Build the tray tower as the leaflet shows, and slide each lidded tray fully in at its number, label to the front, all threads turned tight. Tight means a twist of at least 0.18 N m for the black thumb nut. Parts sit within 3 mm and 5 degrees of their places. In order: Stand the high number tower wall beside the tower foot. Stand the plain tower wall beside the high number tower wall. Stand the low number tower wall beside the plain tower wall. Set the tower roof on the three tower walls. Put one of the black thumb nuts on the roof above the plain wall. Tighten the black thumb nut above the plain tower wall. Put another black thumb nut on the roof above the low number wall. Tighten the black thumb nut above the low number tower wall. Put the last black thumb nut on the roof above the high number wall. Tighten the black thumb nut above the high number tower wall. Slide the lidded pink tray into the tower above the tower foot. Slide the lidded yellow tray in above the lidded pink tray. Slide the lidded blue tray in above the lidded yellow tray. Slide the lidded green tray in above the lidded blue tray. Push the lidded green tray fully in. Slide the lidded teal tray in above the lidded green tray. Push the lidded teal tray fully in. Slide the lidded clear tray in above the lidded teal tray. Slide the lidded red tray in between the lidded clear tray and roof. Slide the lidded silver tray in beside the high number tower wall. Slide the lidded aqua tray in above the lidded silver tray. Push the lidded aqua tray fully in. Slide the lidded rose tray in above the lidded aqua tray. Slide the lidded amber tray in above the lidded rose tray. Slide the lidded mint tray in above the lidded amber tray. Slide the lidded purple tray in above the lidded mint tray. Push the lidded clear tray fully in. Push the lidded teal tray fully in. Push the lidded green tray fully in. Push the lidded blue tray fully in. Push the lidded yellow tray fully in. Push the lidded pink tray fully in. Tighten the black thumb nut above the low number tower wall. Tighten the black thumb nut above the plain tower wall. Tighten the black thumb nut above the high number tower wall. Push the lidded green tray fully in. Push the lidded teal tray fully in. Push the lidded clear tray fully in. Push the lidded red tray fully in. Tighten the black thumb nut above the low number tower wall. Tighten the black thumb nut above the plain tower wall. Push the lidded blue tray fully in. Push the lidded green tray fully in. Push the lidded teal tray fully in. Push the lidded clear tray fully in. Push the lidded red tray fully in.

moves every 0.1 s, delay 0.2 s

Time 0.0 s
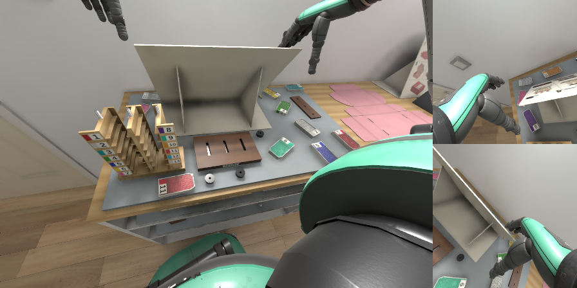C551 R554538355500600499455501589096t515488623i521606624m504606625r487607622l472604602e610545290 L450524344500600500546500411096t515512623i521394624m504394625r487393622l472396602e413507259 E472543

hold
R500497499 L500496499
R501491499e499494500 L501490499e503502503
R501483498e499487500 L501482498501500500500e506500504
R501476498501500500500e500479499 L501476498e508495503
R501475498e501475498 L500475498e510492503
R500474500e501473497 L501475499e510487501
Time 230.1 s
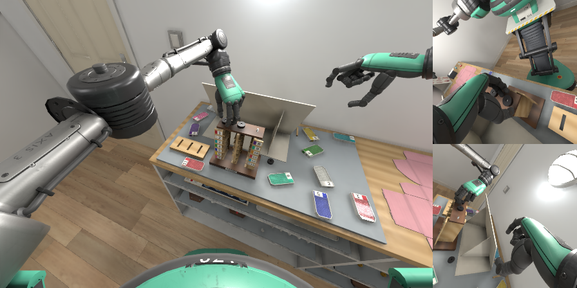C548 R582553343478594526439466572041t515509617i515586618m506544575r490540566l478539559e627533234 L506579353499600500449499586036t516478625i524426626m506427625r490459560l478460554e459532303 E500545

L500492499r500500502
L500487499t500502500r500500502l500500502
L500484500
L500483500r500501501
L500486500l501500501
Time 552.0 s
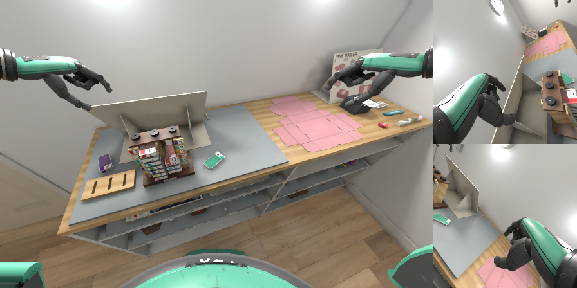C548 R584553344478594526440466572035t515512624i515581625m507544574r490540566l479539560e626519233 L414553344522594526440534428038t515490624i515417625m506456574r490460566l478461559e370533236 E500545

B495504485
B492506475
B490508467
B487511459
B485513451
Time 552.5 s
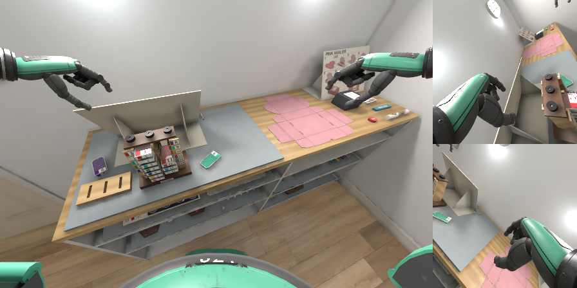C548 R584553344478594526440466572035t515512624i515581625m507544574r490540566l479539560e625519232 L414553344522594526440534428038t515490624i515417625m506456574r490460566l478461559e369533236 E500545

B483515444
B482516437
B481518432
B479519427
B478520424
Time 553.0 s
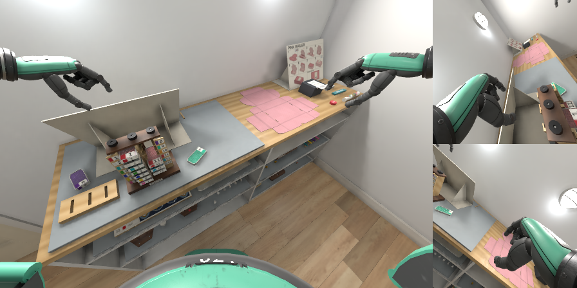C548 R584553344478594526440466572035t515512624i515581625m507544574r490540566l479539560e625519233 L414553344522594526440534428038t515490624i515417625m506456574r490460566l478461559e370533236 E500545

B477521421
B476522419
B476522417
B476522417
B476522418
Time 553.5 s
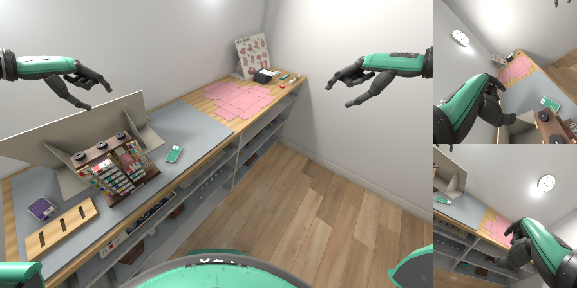C548 R584553344478594526440466572035t515512624i515581625m507544574r490540566l479539560e625519233 L414553344522594526440534428038t515490624i515417625m506456574r490460566l478461559e369533236 E500545

B477521421
B478520424
B479519428
B480518432
B482516438
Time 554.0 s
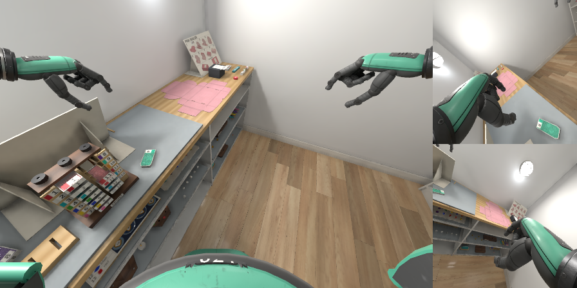C548 R584553344478594527440466572035t515512624i515581625m507544574r490540566l479539560e625519233 L414553344522594526440534428038t515490624i515417625m506456574r490460566l478461559e370533236 E500545

B484514444
B486513451
B487511459
B490508468
B493506476
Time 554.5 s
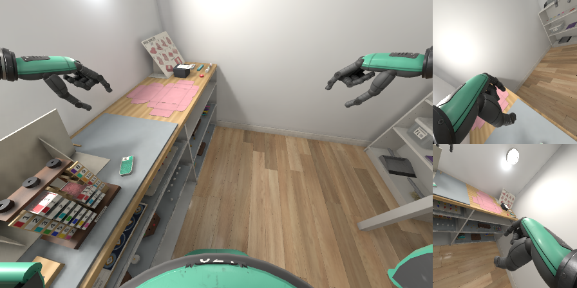C548 R584553344478594527440466572035t515512624i515581625m507544574r490540566l479539560e625519233 L414553344522594526440534428038t515490624i515417625m506456574r490460566l478461559e370533236 E500545

B495504484
hold
hold
hold
hold
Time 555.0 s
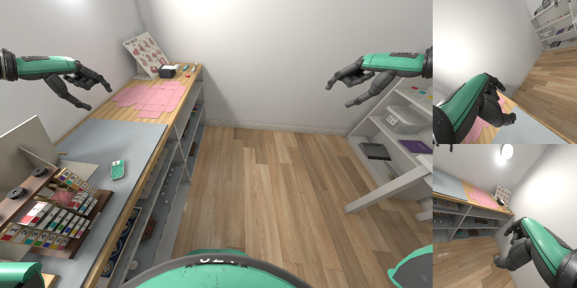C548 R584553344478594527440466572035t515512624i515581625m507544574r490540566l479539560e626519233 L414553344522594526440534428038t515490624i515417625m506456574r490460566l478461559e370533236 E500545

hold
hold
L495498496500497500500
L489496493499494500500
L479492487498489501500
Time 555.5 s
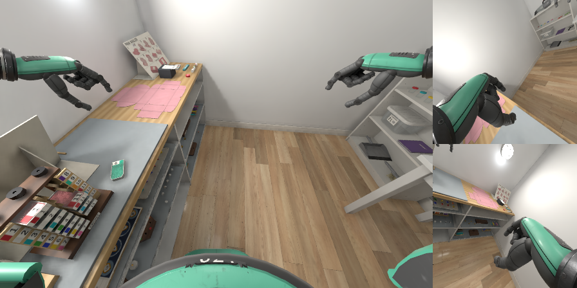C548 R584553344478594526440466572035t515512624i515581625m507544574r490540566l479539560e625519233 L414553344522594526440534428038t515490624i515417625m506456574r490460566l478461559e370533235 E500545

L469489482497484501500
L462488476496479501500
L457488473495477501500
L456491472495476501500
L456495472495476500500
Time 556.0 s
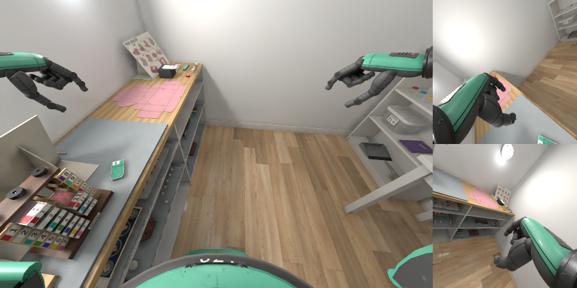C548 R584553344478594526440466572035t515512624i515581625m507544574r490540566l479539560e625519233 L401549336515595527459530414038t515490624i515417625m506456574r490460566l478461559e370534224 E500545

L456500471495477500500e507506471
L456503470495477500500
L457506469496476499500
L458509469496476499500
L459511469495476498500
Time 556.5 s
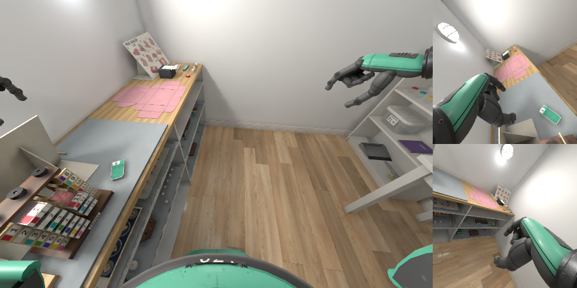C548 R584553344478594526440466572035t515512624i515581625m507544574r490540566l479539560e625520233 L376547320504597522500522402038t515490624i515417625m506456574r490460566l478461559e374537208 E500545

L459513469495477498500
L458514469496477498500e510500482
L459515468496476498500
L459516468497476497500
L459517469497476497500
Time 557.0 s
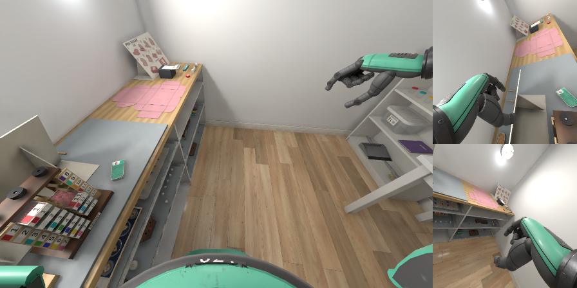C548 R584553344478594526440466572035t515512624i515581625m507544574r490540566l479539560e625520233 L353554303500599515543514411038t515490624i515417625m506456574r490460566l478461559e379536195 E500545

L459518469497476496500
L460518470497476496500e504498494
L459519470498477496500e501499499
L459519471498477496500e500498500
L459520471498476496500e498497503
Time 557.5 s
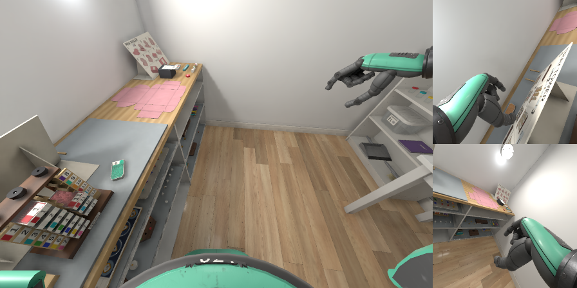C548 R584553344478594526440466572035t515512624i515581625m507544574r490540566l479539560e625519233 L331563285501599510579505439038t515490624i515417625m506456574r490460566l478461559e383534189 E500545

L459521473499476496500e495499507
L463521476499479497500
L468519480499482497500
L477515487500486498500
L485509492500491499500
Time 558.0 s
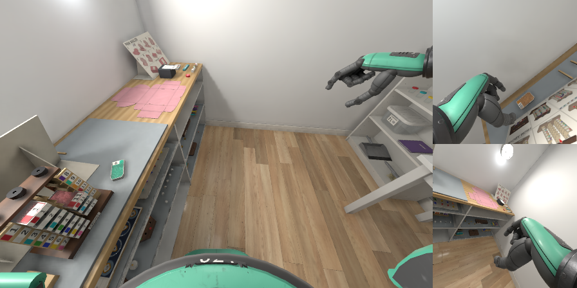C548 R584553344478594527440466572035t515512624i515581625m507544574r490540566l479539560e625519233 L310574270505599509597497477038t515490624i515417625m506456574r490460566l478461559e382533191 E500545

L493503497
hold
hold
hold
hold
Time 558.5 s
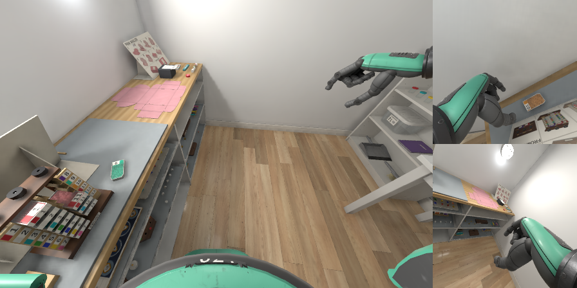C548 R584553344478594526440466572035t515512624i515581625m507544574r490540566l479539560e625519233 L303578266506599510599494491038t515490624i515417625m506456574r490460566l478461559e380533194 E500545

L500500500e501495499
Le501484500
L501500499e502476500
Le502472502
L500500500e502471505
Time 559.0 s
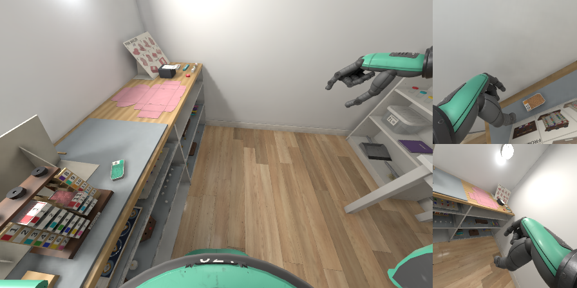C548 R584553344478594526440466572035t515512624i515581625m507544574r490540566l479539560e625519233 L303578266506599510599495491038t515490624i515417625m506456574r490460566l478461559e380530194 E500545

L500501500e502472507
Le503473508
Le503474509
Le503474511
L500500500500499499500e504474513
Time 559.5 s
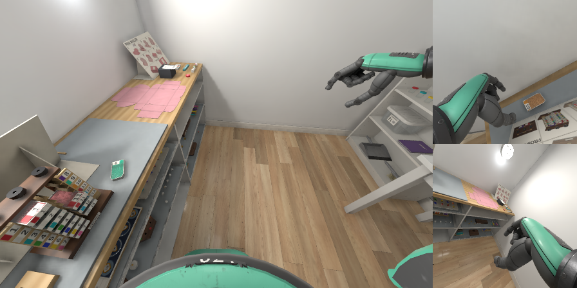C548 R584553344478594526440466572035t515512624i515581625m507544574r490540566l479539560e625519233 L303578266506599510599495491038t515490624i515417625m506456574r490460566l478461559e382515197 E500545

Le504475515
L500500499e505477515
L500500499e506477516
Le505479518
Le504484515
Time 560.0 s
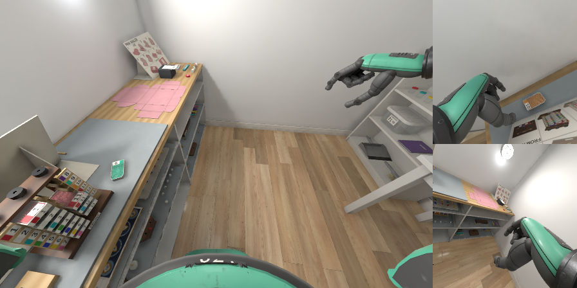C548 R584553344478594526440466572035t515512624i515581625m507544574r490540566l479539560e625519233 L303578266506599510600495492038t515490624i515417625m506456574r490460566l478461559e383502204 E500545

L500500499
hold
hold
L500506500
L499514502
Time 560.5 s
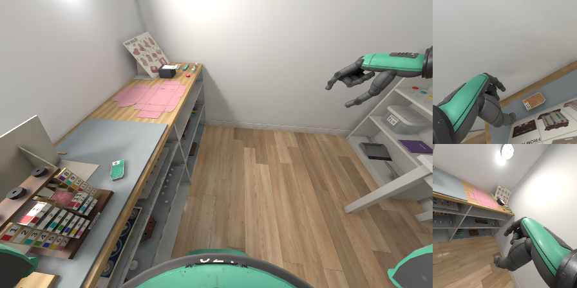C548 R584553344478594526440466572035t515512624i515581625m507544574r490540566l479539560e625519233 L303578266506599510600495492038t515490624i515417625m506456574r490460566l478461559e385495210 E500545

L498526504
L496536505
L496542505
L496543505
L496541504
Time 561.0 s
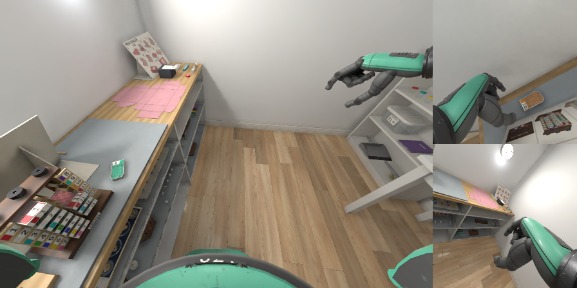C548 R584553344478594526440466572035t515512624i515581625m507544574r490540566l479539560e625519233 L301594268507599510599494491038t515490624i515417625m506456574r490460566l478461559e380501215 E500545

L497539503
L497534502
L498529501
L498520500
L499512500
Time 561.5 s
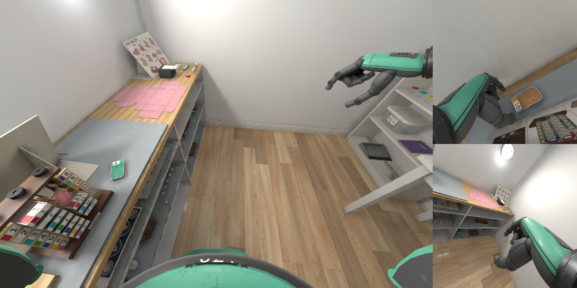C548 R584553344478594526440466572035t515512624i515581625m507544574r490540566l479539560e625519233 L300612269507599510599494491038t515490624i515417625m506456574r490460566l478461559e375510222 E500545

L500505500
L500502500
hold
hold
L500503500
L499508501
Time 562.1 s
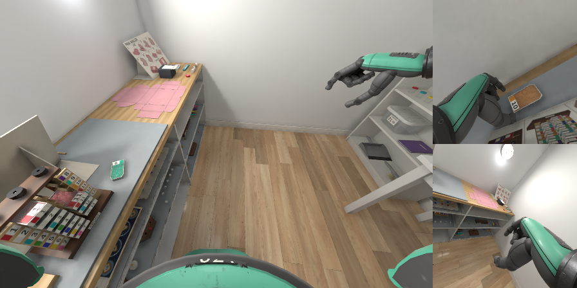C548 R584553344478594526440466572035t515512624i515581625m507544574r490540566l479539560e625519233 L299617269506599510599495491038t515490624i515417625m506456574r490460566l478461559e373514224 E500545

L499515501
L499519501
L499519501
L500516501t500497500i500503500
L500511501t500495500i500505500
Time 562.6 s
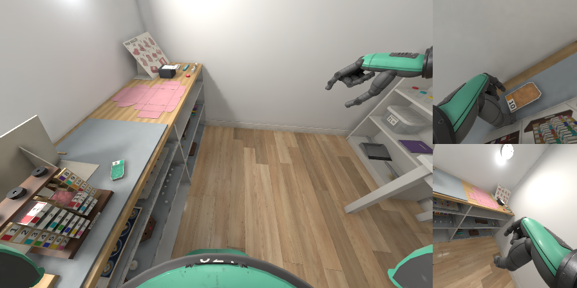C548 R584553344478594526440466572035t515512624i515581625m507544574r490540566l479539560e625519233 L299623270506599510599495491038t515490624i515417625m506456574r490460566l478461559e372518226 E500545

L500508501
Lt500496500i500505500
Lt500496500i500505500
Li500505500
Lt499500500i500501500
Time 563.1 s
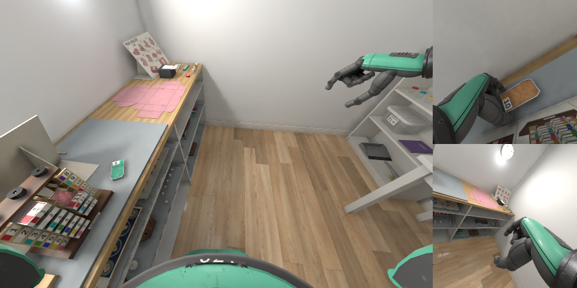C548 R584553344478594526440466572035t515512624i515581625m507544574r490540566l479539560e625519233 L299629270506599510599495492031t515485624i515422625m506456574r490460566l478461559e371522228 E500545

Lt500492499i501508499m500500499r500500499l501500499
Lt501484497i502515497m500500497r500500497l501500497
L500498500t502480496i502520496
L500495500m500500497r500500497
L500488500t502479496i502521495m500500497r500500497l501499497
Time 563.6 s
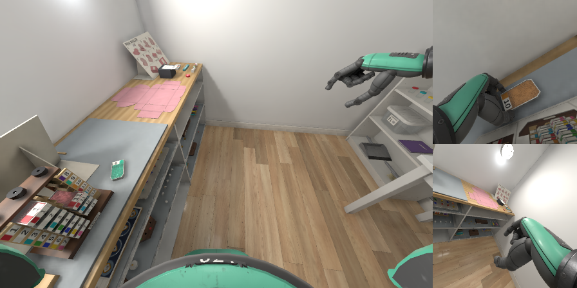C548 R584553344478594526440466572035t515512624i515581625m507544574r490540566l479539560e625519233 L299629270506599510599495492027t515483624i516425625m506456572r490460564l479461558e371522228 E500545

L500483500m500500497
L500484500m500500497r500500497
L501488500m500500497r500499497l500500498
hold
L500498500m500500497r500499498l500500498
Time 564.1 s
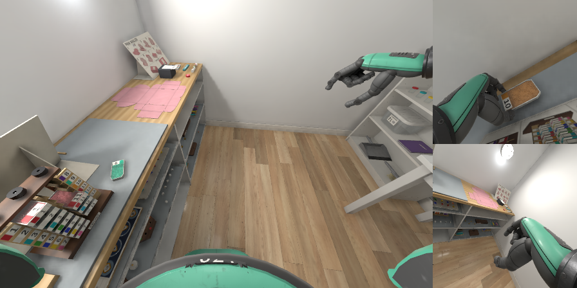C548 R584553344478594526440466572035t515512624i515581625m507544574r490540566l479539560e625519233 L299622270506599510600495492027t515482624i515425625m506456568r490460560l479460554e372518226 E500545

hold
Lm500499497r500499498l500499499
L501499500
L501495500
L501489499r499499499l500499499
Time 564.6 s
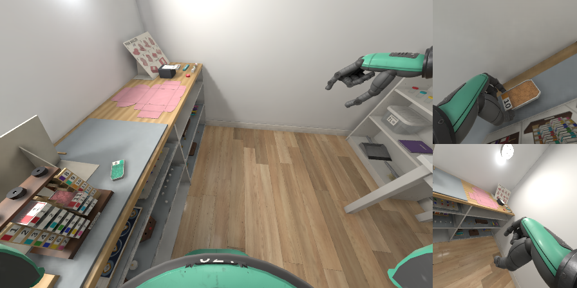C548 R584553344478594526440466572035t515512624i515581625m507544574r490540566l479539560e625519233 L299621270506599510599495492027t515482624i515425625m506456564r490459557l479460552e372517226 E500545

L501479499
L502470500
L503462500
L504457500
L505453499
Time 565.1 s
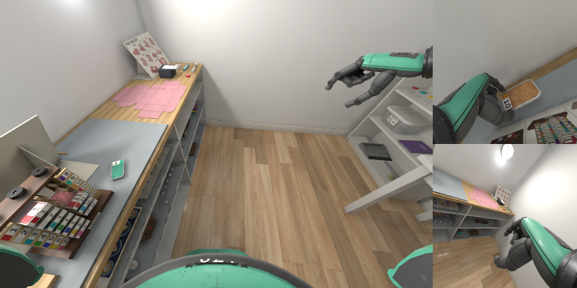C548 R584553344478594526440466572035t515512624i515581625m507544574r490540566l479539560e625519233 L300611270506599510600495492027t515482624i515425625m506455563r490458556l478458551e374511223 E500545

L506451499
L507449499
L508448499e517478485
L510449499
L513451499
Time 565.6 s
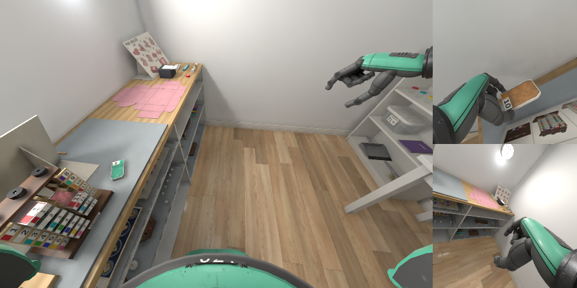C548 R584553344478594526440466572035t515512624i515581625m507544574r490540566l479539560e625519233 L303585270506599510600495492027t515482624i515425625m506455563r490458556l478458551e381499214 E500545

L519454498
L526457498501499499500e522485480
L532460499e520495472
L536463500e516505467
L539468503e510516466
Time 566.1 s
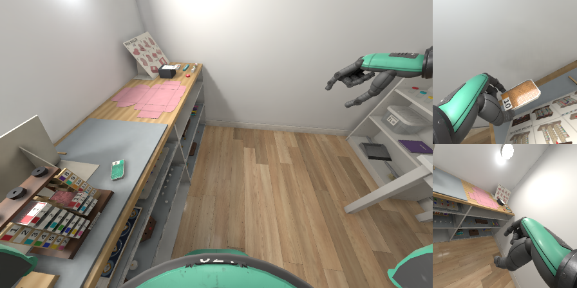C548 R584553344478594526440466572035t515512624i515581625m507544574r490540566l479539560e625519233 L313560269506599510600495493027t515482624i515425625m506455563r490458556l478458551e392488205 E500545

L541473506501499500500e504523470
L544480511501498499500e498525477
L546484514e493525485
L547489518e487526492
L548494520500499499500e481528500
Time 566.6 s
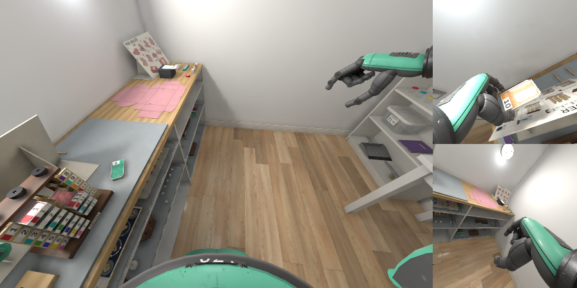C548 R584553344478594526440466572035t515512624i515581625m507544574r490540566l479539560e625519233 L336546272506599512600494494027t515482624i515425625m506455563r490458556l478458551e397496189 E500545

L547499522e476530508
L546503524501499500500e476523515
L544508526e480510520
L541514526501499499500
L535519524e487495524
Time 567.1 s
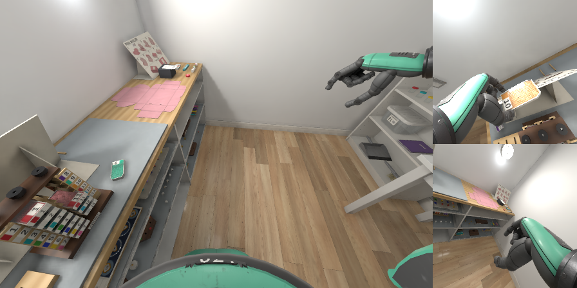C548 R584553344478594526440466572035t515512624i515581625m507544574r490540566l479539560e625520233 L361544283506599513600495496027t515482624i515425625m506455563r490458556l478458551e388509190 E500545

L528519521e490494523
L518516515
L510511509501500499500
L504505504
hold
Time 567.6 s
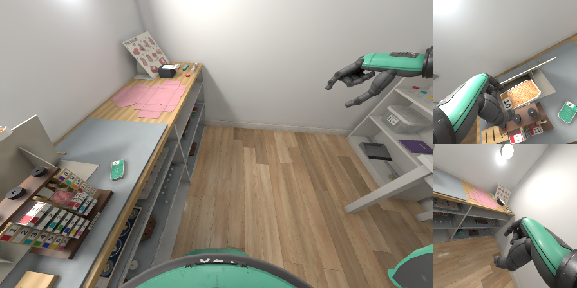C548 R584553344478594526440466572035t515512624i515581625m507544574r490540566l479539560e625519232 L376553293507599513600494497027t515482624i515425625m506455563r490458556l478458551e381508202 E500545

hold
hold
hold
B503498504
B508496511
B515493520
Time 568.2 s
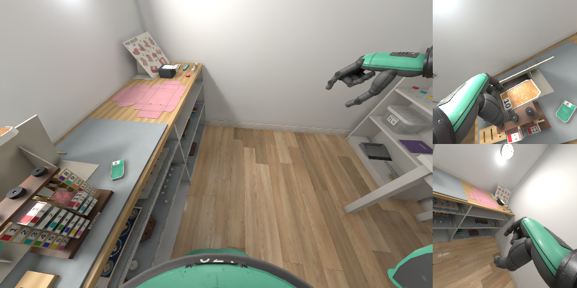C548 R584553344478594526440466572035t515512624i515581625m507544574r490540566l479539560e625519233 L376554294507599514600493497027t515482624i515425625m506455563r490458556l478458551e381508202 E500545

B521491527
B526488535
B531486541
B536484547
B539483552
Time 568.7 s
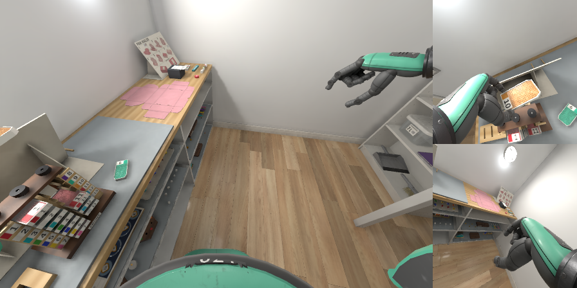C548 R584553344478594527440466572035t515512624i515581625m507544574r490540566l479539560e625519233 L376554294507599514600493497027t515482624i515425625m506455563r490458556l478458551e381508203 E500545

B542482557
B545481560
B547480563
B548480564
B548480564
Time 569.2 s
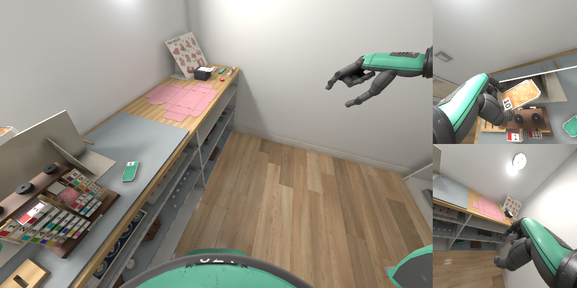C548 R584553344478594527440466572035t515512624i515581625m507544574r490540566l479539560e625519233 L376554294507599514600493497027t515482624i515425625m506455563r490458556l478458551e381508203 E500545

B547480562
B546480561
B543481558
B540482554
B536484548
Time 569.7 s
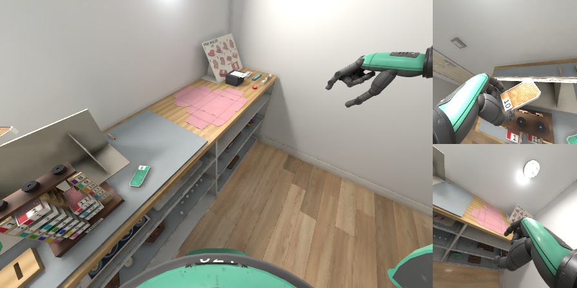C548 R584553344478594526440466572035t515512624i515581625m507544574r490540566l479539560e626519238 L376554294507599514600493497027t515482624i515425625m506455563r490458556l478458551e382508202 E500545

B532486542
B527488536
B522490529
B516493522
B510495514
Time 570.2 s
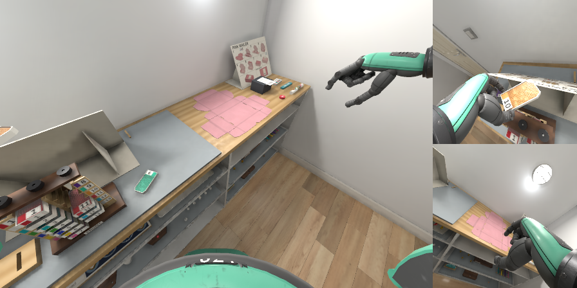C548 R584553343478594526440466572035t515512624i515581625m507544574r490540566l479539560e625519232 L376554294507599514600493497027t515482624i515425625m506455563r490458556l478458551e381508202 E500545

hold
B502495507
B505488516
B509478529
B513469540
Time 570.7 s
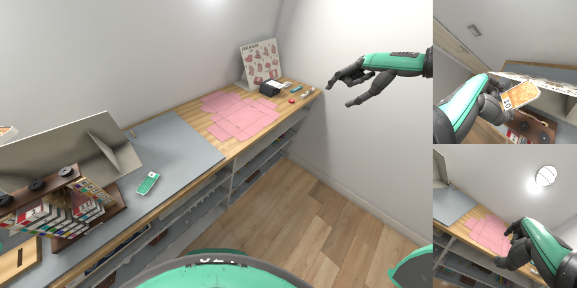C548 R584553344478594526440466572035t515512624i515581625m507544574r490540566l479539560e626519233 L376554294507599514600493497027t515482624i515425625m506455563r490458556l478458551e381508202 E500545

B517462550
B521456559
B524451566
B526446572
B527444576
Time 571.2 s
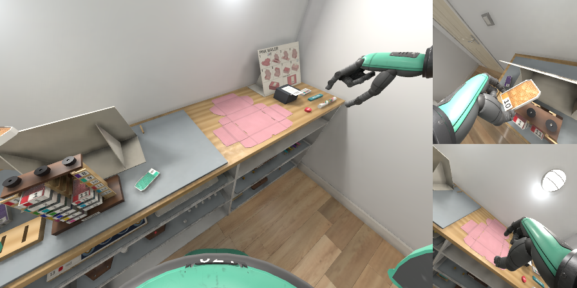C548 R584553344478594527440466572035t515512624i515581625m507544574r490540566l479539560e625519233 L376554294507599514600493497027t515482624i515425625m506455563r490458556l478458551e381508203 E500545

B528443578
B528443578
B527444576
B525447572
B523452566
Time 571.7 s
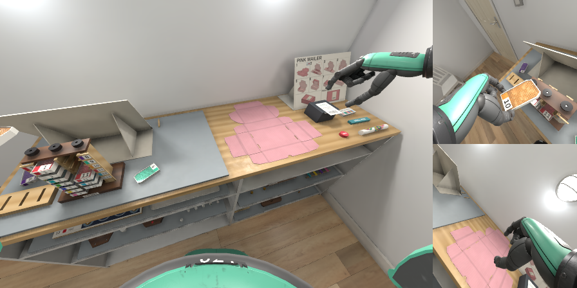C548 R584553344478594526440466572035t515512624i515581625m507544574r490540566l479539560e625519233 L376554294507599514600493497027t515482624i515425625m506455563r490458556l478458551e381508203 E500545

B520457559
B517463550
B513470539
B509479528
B505488516
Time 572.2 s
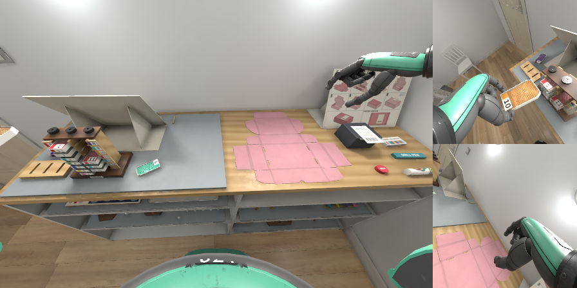C548 R584553343478594526440466572035t515512624i515581625m507544574r490540566l479539560e625519233 L376554294507599514600494497027t515482624i515425625m506455563r490458556l478458551e380508202 E500545

hold
hold
hold
hold
hold
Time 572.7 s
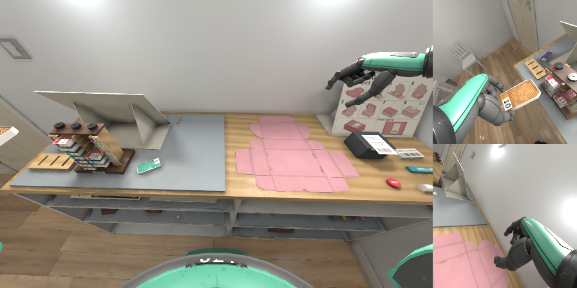C548 R584553344478594526440466572035t515512624i515581625m507544574r490540566l479539560e625519233 L376554294507599514600493497027t515482624i515425625m506455563r490458556l478458551e381508202 E500545

L499502504
L493507506
L487516509
L486524511
L493531509
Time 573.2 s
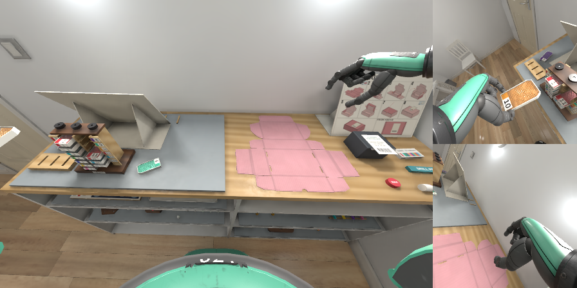C548 R584553344478594526440466572035t515512624i515581625m507544574r490540566l479539560e625519233 L375555295507599514600493497027t515482624i515425625m506455563r490458556l478458551e380508203 E500545

L503535506501499500500
L516536500
L525537495
L528536495
L527535500
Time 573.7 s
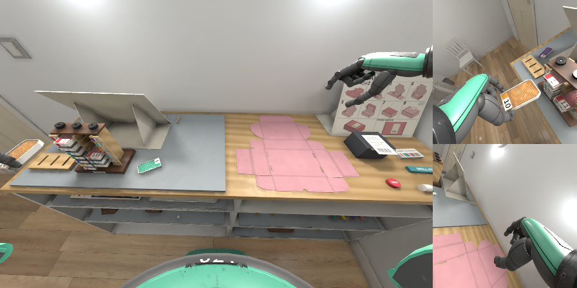C548 R584553344478594526440466572035t515512624i515581625m507544574r490540566l479539560e625519233 L374572299507599514600493498027t515482624i515425625m506455563r490458556l478458551e378509209 E500545

L521534511
L513532522
L504526528501499500500
L499520528
L498513522
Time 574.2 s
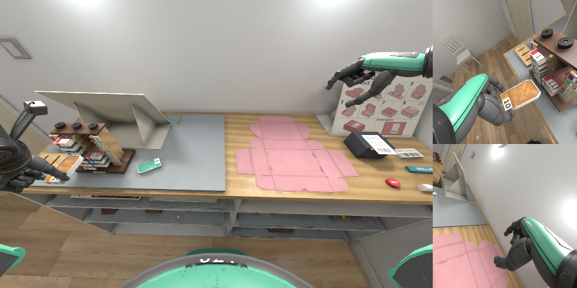C548 R584553344478594526440466572035t515512624i515581625m507544574r490540566l479539560e625519233 L386591302507599514600493498027t515482624i515425625m506455563r490458556l478458551e372517222 E500545

L498508514
L499503507
L499500502
hold
hold
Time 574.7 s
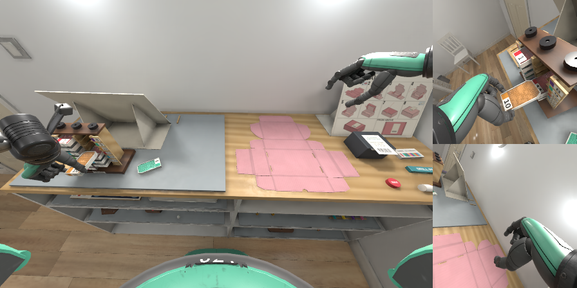C548 R584553344478594526440466572035t515512624i515581625m507544574r490540566l479539560e625519233 L385598313507599515600493499027t515482624i515425625m506455563r490458556l478458551e370527232 E500545

hold
hold
hold
L499499500
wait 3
L499499501
L497500503
L497500506501499500500
